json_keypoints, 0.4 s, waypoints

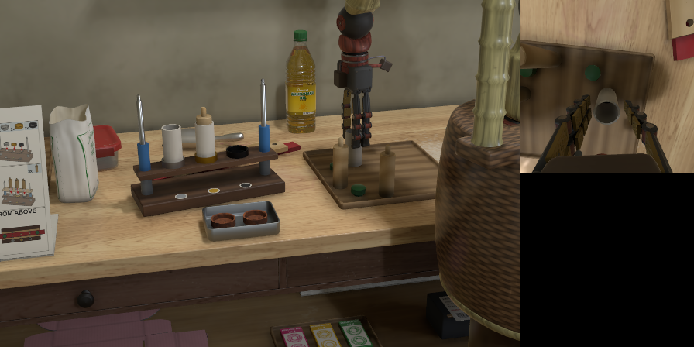R 621 2 81, -1 0 -100, 99 -12 -1, 60. Camera -885 1020 742, 82 -42 -39, -46 -89 -3
{"arm": {"points": [622.0, 2.7, 201.1, 581.1, 7.4, 81.5, 660.5, -2.6, 80.7]}}

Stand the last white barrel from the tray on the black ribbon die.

{"arm": {"points": [622.2, 2.6, 200.7, 595.4, 5.6, 80.8, 648.0, -1.0, 80.6]}}
